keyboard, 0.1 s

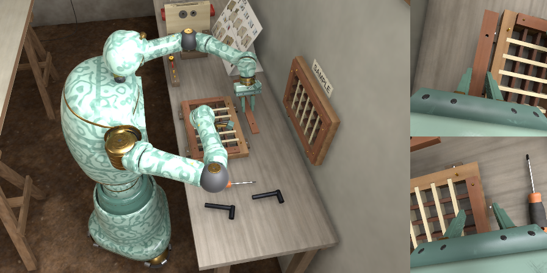R 70 1127 892, 36 93 7, 18 0 -98, 60. L 195 1105 1093, 8 93 -36, -98 1 -18, 29. Base. Camera 1196, 1 76 64, 100 -1 0

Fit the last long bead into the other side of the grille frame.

R> d5 r9 s14 z24 L> a12 f2 s15 x29
